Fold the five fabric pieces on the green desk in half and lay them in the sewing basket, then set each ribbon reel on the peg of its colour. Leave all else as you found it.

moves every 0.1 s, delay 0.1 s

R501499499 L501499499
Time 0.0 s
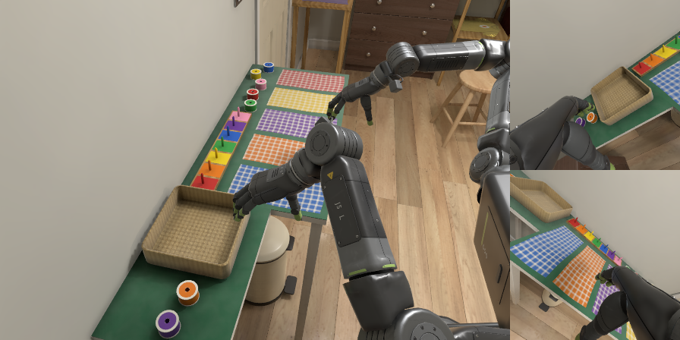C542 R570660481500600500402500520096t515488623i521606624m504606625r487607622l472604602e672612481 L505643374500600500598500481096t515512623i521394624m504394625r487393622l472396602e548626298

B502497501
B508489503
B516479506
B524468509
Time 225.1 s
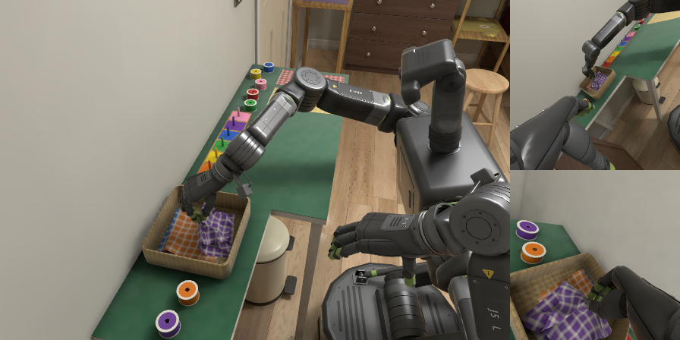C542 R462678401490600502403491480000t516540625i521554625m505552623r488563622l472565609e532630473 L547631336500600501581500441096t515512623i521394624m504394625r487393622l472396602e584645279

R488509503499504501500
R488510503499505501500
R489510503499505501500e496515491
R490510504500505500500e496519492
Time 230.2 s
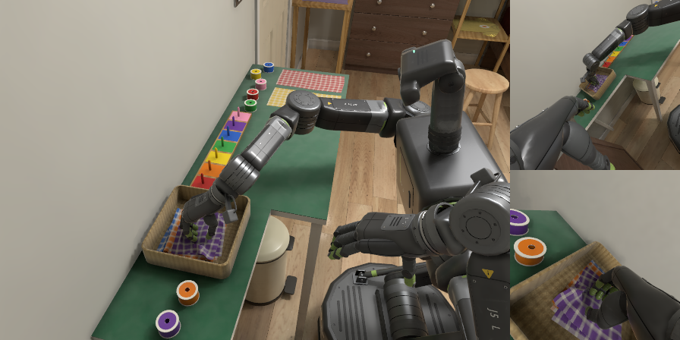C542 R463690394500600500400500498021t515529625i521564626m504565626r488565622l472567609e530642463 L547631336500600501581500441096t515512623i521394624m504394625r487393622l472396602e584645279

R500499484
R500498484
R501497486e503497480
R501494488
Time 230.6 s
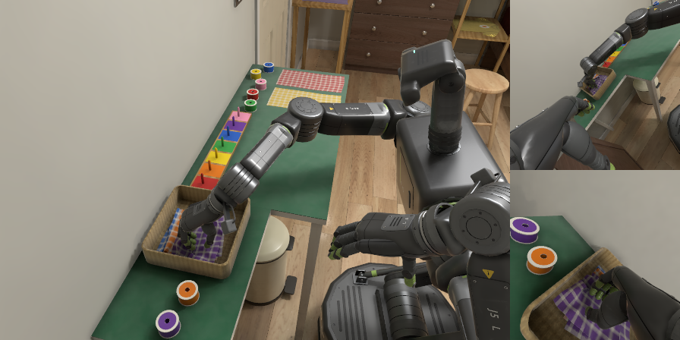C542 R463690387500600500400500499021t515529625i521564626m504565626r488565622l472567609e531642455 L547631336500600501581500441096t515512623i521394624m504394625r487393622l472396602e584645279

R501488492
R501484497
R501482501
R501482502
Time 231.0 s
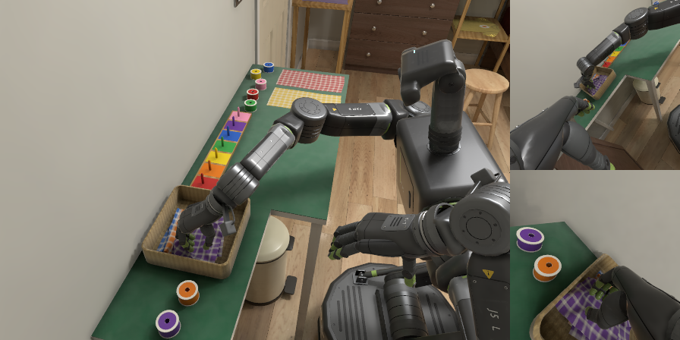C542 R463685385500600500400500499021t515529625i521564626m504565626r488565622l472567609e532640453 L547631336500600501581500441096t515512623i521394624m504394625r487393622l472396602e584645279

R501482501
R501482501
R501484501
R501485501
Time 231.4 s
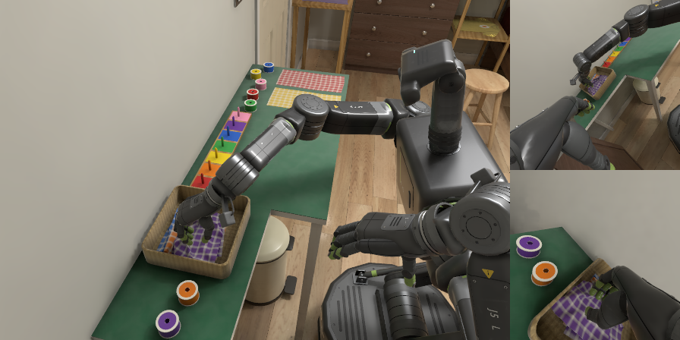C542 R463679385500600500400500499021t515529625i521564626m504565626r488565622l472567609e533637452 L547631336500600501581500441096t515512623i521394624m504394625r487393622l472396602e584645279

R502487501
R502490501
R501494501
hold
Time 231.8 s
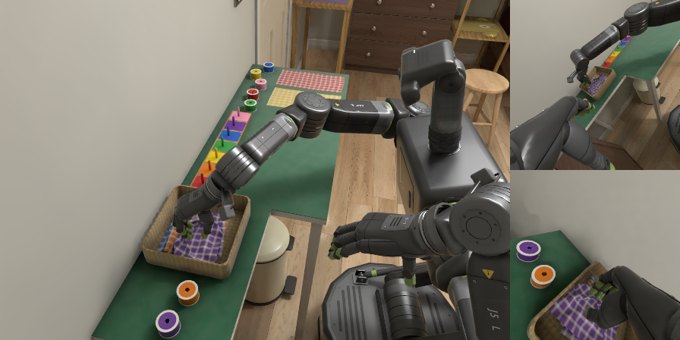C542 R463675385500600500400500499021t515529625i521564626m504565626r488565622l472567609e533635452 L547631336500600501581500441096t515512623i521394624m504394625r487393622l472396602e584645279

hold
hold
R502500504
R503501507500501500500
R503503510500502500500
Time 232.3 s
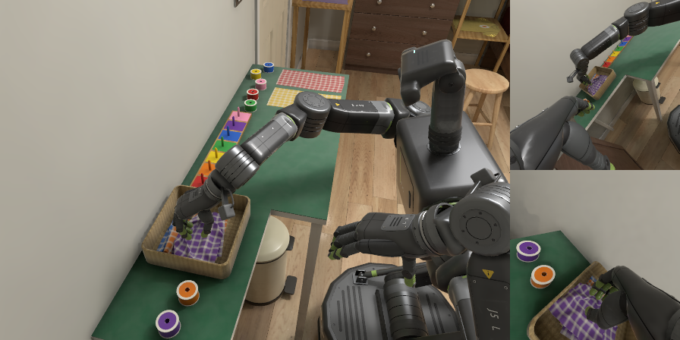C542 R463676386500600500400500499021t515529625i521564626m504565626r488565622l472567609e533635453 L547631335500600501581500441096t515512623i521394624m504394625r487393622l472396602e584645279

R503504512500502500500
R503505514500502500500
R504506515500503500500
R504507515500503500500e498499512
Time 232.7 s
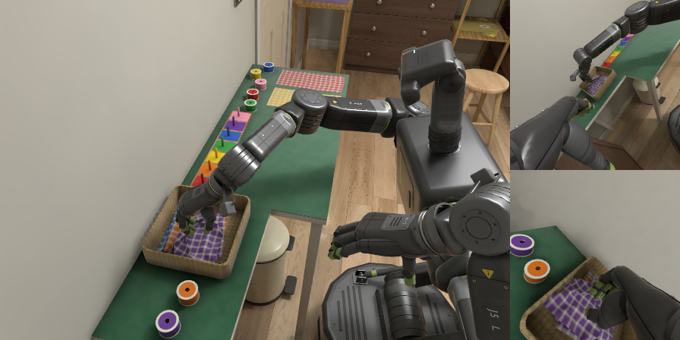C542 R464677390500600500400500501021t515529625i521564626m504565626r488565622l472567609e532636457 L547631336500600501581500441096t515512623i521394624m504394625r487393622l472396602e584645279

R504508515500503500500
R503509512500502500500
R502513510
R502515506
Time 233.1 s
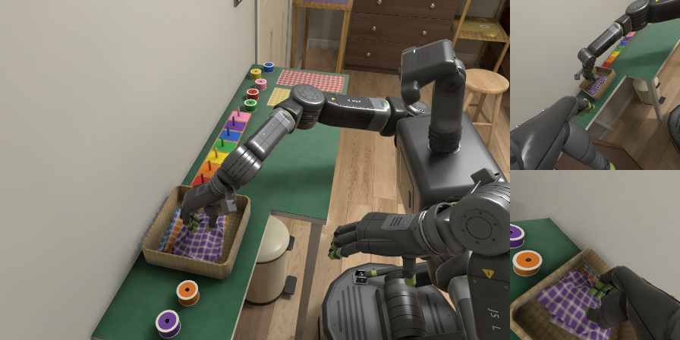C542 R465682396500600500400500505021t515529625i521564626m504565626r488565622l472567609e531637463 L547631336500600501581500441096t515512623i521394624m504394625r487393622l472396602e584645279

R502515504
R502515502
R502514503
R503510507e498514507
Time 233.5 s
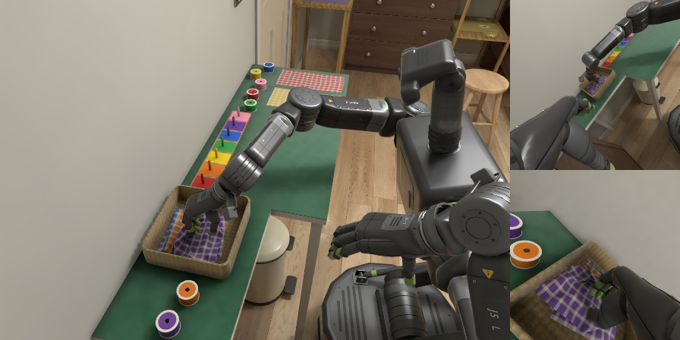C542 R465688397500600500400500505021t515529625i521564626m504565626r488565622l472567609e531639465 L547631336500600501581500441096t515512623i521394624m504394625r487393622l472396602e584645279

R504505512e498512512
R505500516
R505499517
R505498518
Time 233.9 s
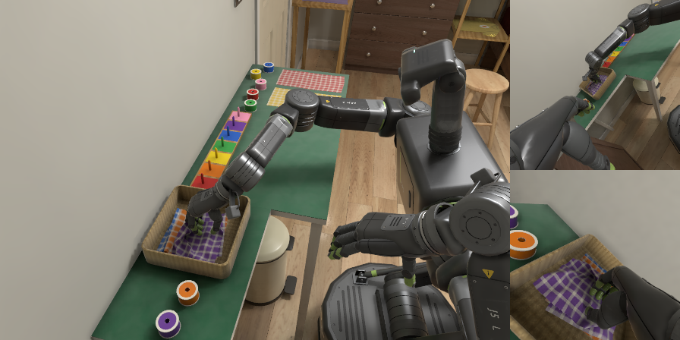C542 R467690402500600500400500505021t515529625i521564626m504565626r488565622l472567609e530643471 L547631336500600501581500441096t515512623i521394624m504394625r487393622l472396602e584645279

R505498517
R505497516
R505494514
R503489509
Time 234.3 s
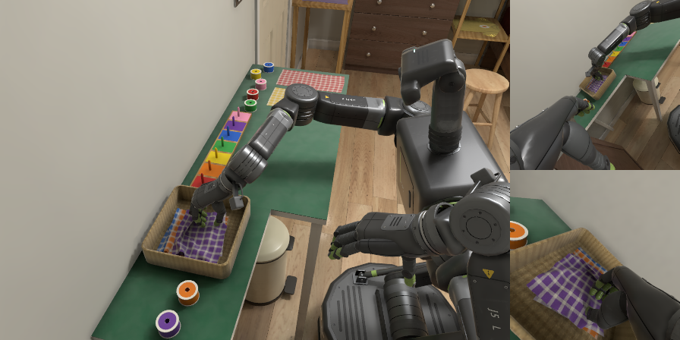C542 R468690408500600500400500505021t515529625i521564626m504565626r488565622l472567609e530643478 L547631336500600501581500441096t515512623i521394624m504394625r487393622l472396602e584645279

R502485503
R501483501
R501482501
R501482501
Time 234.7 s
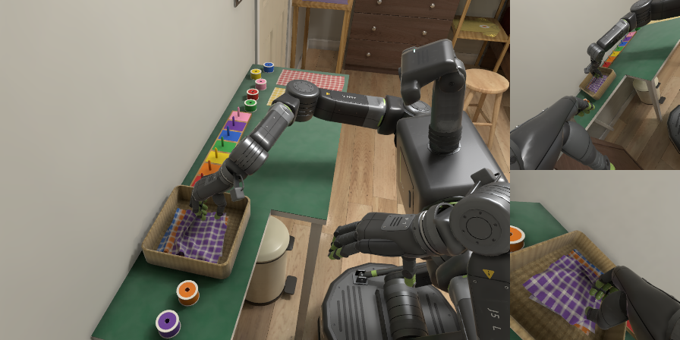C542 R468684409500600500400500505021t515529625i521564626m504565626r488565622l472567609e531640478 L547631335500600501581500441096t515512623i521394624m504394625r487393622l472396602e584645279

R501482501
R501483501e502488497
R501485500e502490497
R501487500
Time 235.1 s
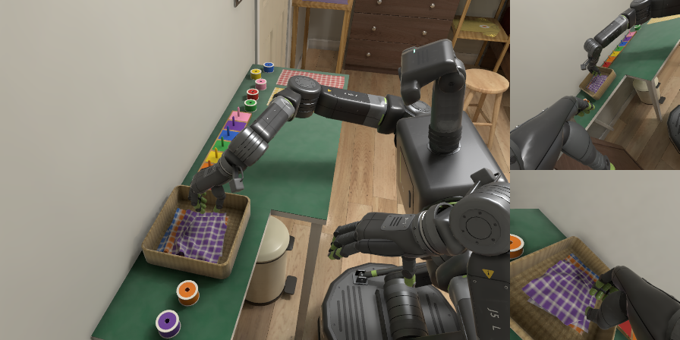C542 R468677409500600500400500505021t515529625i521564626m504565626r488565622l472567609e531636478 L547631336500600501581500441096t515512623i521394624m504394625r487393622l472396602e584645279

R502491501
R501494501
hold
hold
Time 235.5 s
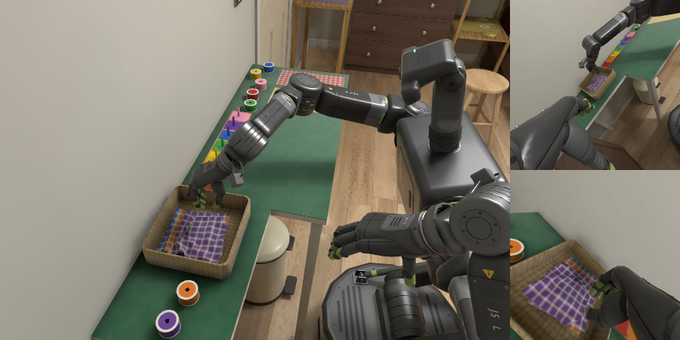C542 R468675409500600500400500505021t515529625i521564626m504565626r488565622l472567609e532635477 L547631336500600501581500441096t515512623i521394624m504394625r487393622l472396602e584645279

hold
R501500499
R501502496
R501505493
R501507492
R500509491
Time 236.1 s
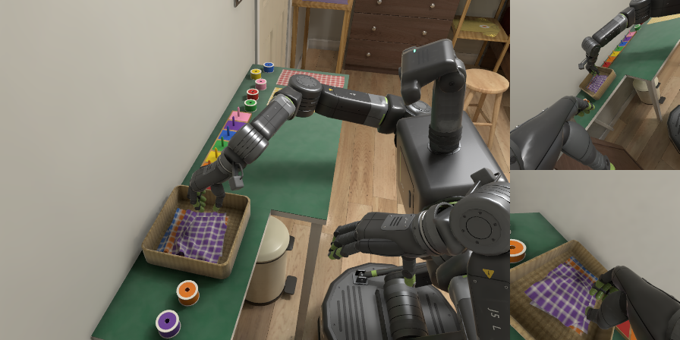C542 R468677406500600500400500505021t515529625i521564626m504565626r488565622l472567609e531636475 L547631336500600501581500441096t515512623i521394624m504394625r487393622l472396602e584645279

R500510490
R500512490
R500513493
R501514495
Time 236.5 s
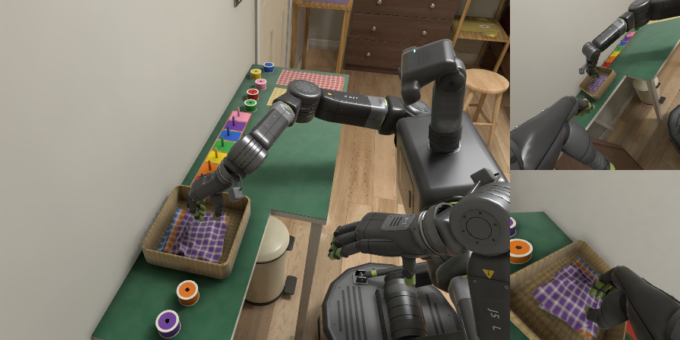C542 R468681402500600500400500505021t515529625i521564626m504565626r488565622l472567609e531639471 L547631336500600501581500441096t515512623i521394624m504394625r487393622l472396602e584645279

R501514498
R501515500
R501514502
R502512506
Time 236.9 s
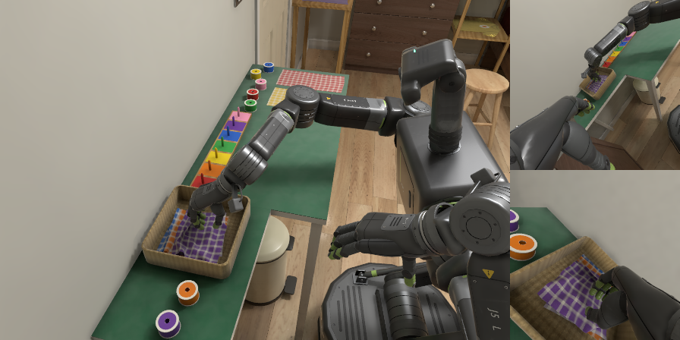C542 R468688401500600500400500505021t515529625i521564626m504565626r488565622l472567609e530642471 L547631336500600501581500441096t515512623i521394624m504394625r487393622l472396602e584645279

R503507510e500501508
R503503514
R503499515
R503496514
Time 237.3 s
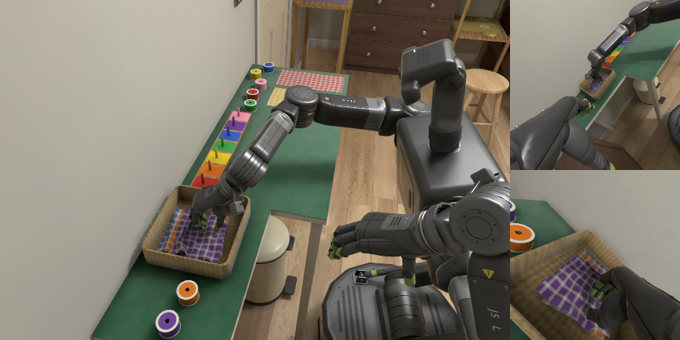C542 R468691405500600500400500505021t515529625i521564626m504565626r488565622l472567609e530643476 L547631336500600501581500441096t515512623i521394624m504394625r487393622l472396602e585645279

R503492511
R502487506
R502484503
R501482501
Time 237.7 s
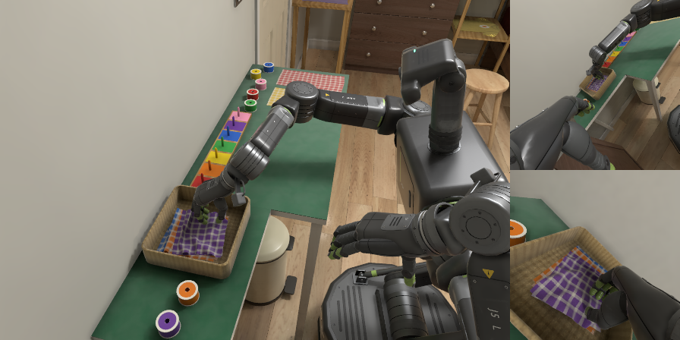C542 R469688408500600500400500505021t515529625i521564626m504565626r488565622l472567609e531641479 L547631336500600501581500441096t515512623i521394624m504394625r487393622l472396602e585645279

R501482501
R501482501
R501482501
R501484501
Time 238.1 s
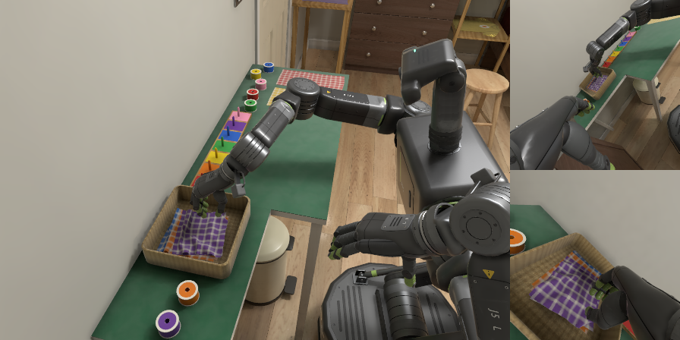C542 R469681409500600500400500505021t515529625i521564626m504565626r488565622l472567609e531638478 L547631336500600501581500441096t515512623i521394624m504394625r487393622l472396602e585645279

R501485500
R501487500e501491496
R501490501
R501494501
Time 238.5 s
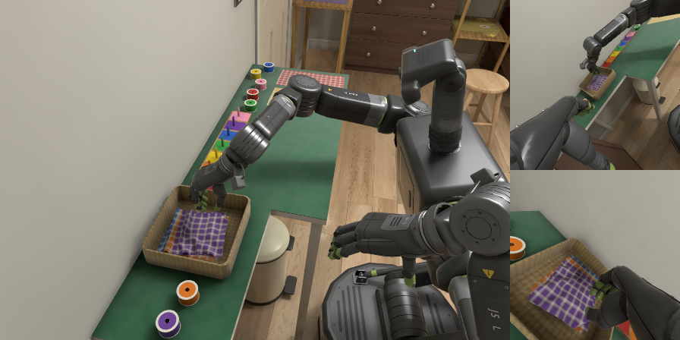C542 R469676408500600500400500505021t515529625i521564626m504565626r488565622l472567609e532635478 L547631336500600501581500441096t515512623i521394624m504394625r487393622l472396602e584645279

hold
hold
hold
R506496509500501500500t500495500i500505500m500505500r500505500l500505500
R512492518500502500500t500490500i500510500m500509500r500510500l500510500
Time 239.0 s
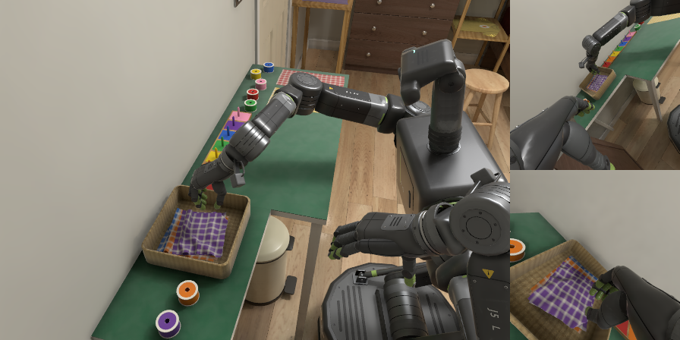C542 R469675408500600500400500505021t515529625i521565626m504565626r488565622l472567609e532635478 L547631336500600501581500441096t515512623i521394624m504394625r487393622l472396602e584645279

R519486529500504500500
R523484534500504500500
R526484541500504500500e513491541
R528487547500504500500e516492545
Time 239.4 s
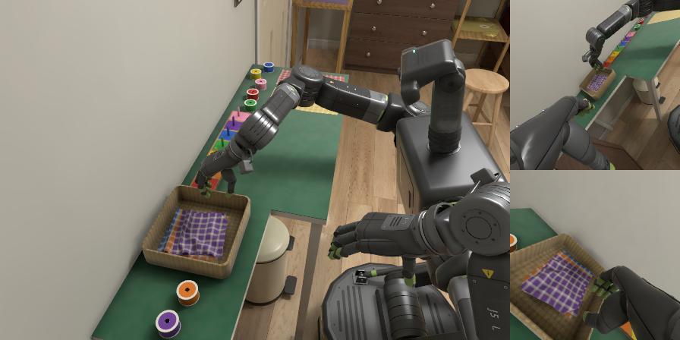C542 R476670420500600500400500510039t515520625i521574626m504574626r488574622l472576609e535632492 L547631336500600501581500441096t515512623i521394624m504394625r487393622l472396602e584645279

R528492551500503500500e519496547
R528497553500503499500e522502549
R527498553500502499500e525503547
R528500553500502499500e528505546
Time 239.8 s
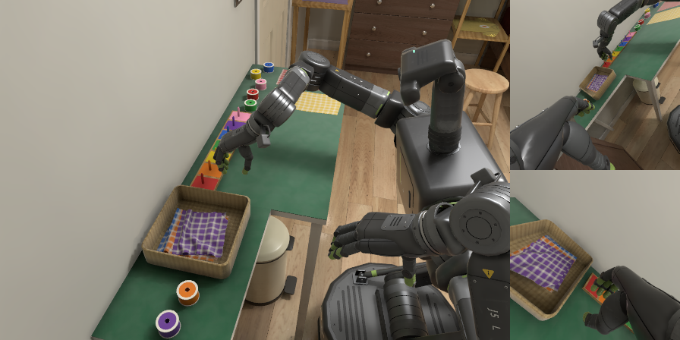C542 R487668439499600500401499514040t515519625i521574626m504574626r488574622l472576609e544632511 L547631336500600501581500441096t515512623i521394624m504394625r487393622l472396602e584645279

R527499552500502500500e531506544
R527500552e534508542
R526500552500502499500e537508540
R527500552500502499500e541508538
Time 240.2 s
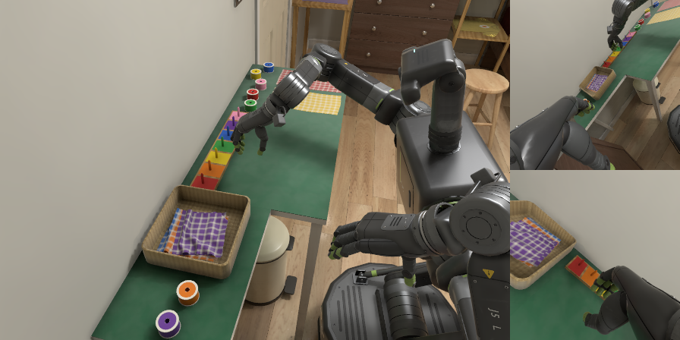C542 R497668460499600500401499516040t515519625i521574626m504574626r488574622l472576609e557634529 L547631336500600501581500441096t515512623i521394624m504394625r487393622l472396602e584645279

R527499552500502499500
R527499552500502500500
R527501552
R527500552501502500500
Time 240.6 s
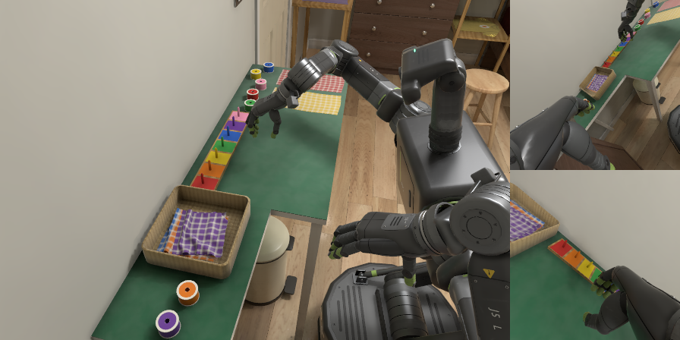C542 R507668480499600499402499519040t515519625i521574626m504574626r488574622l472576609e576639543 L547631336500600501581500441096t515512623i521394624m504394625r487393622l472396602e585645279

R526499552
R527500552500502499500
R527500552500502499500
R527500551500502500500
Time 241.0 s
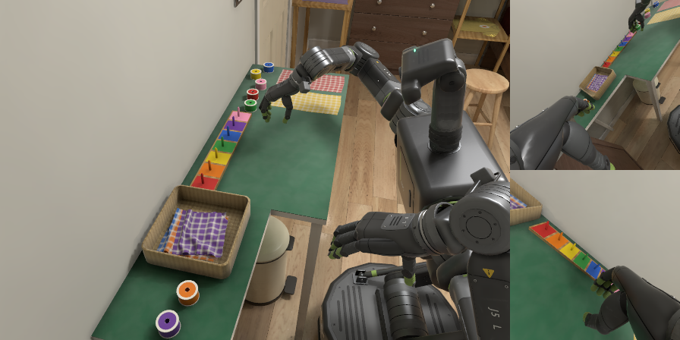C542 R517669501500600500402500522040t515519625i521574626m504574626r488574622l472576609e597646551 L547631336500600501581500441096t515512623i521394624m504394625r487393622l472396602e585645279

R526501551500502500500
R525502552500502500500
R524505552
R524508552e544514497
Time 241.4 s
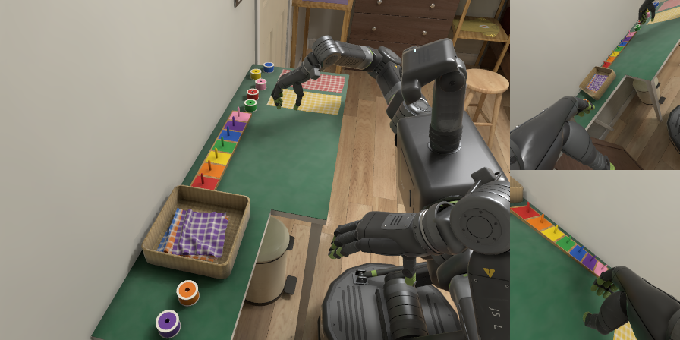C542 R526669519500600500403500524040t515519625i521574626m504574626r488574622l472576609e613650552 L547631336500600501581500441096t515512623i521394624m504394625r487393622l472396602e585645279

R523510551500501500500e539515495
R522511552
R521512552501501500500
R522513552501501499500
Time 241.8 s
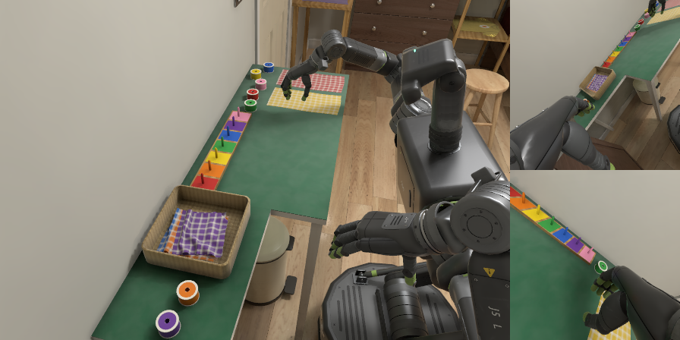C542 R536674542499600499403500525040t515519625i521574626m504574626r488574622l472576609e633656549 L547630336500600500581500441096t515512623i521394624m504394625r487393622l472396602e585645279

R521513552e522508493
R520515550500501500500e518508493
R517521542500501500500e515507494
R513527532e512505495
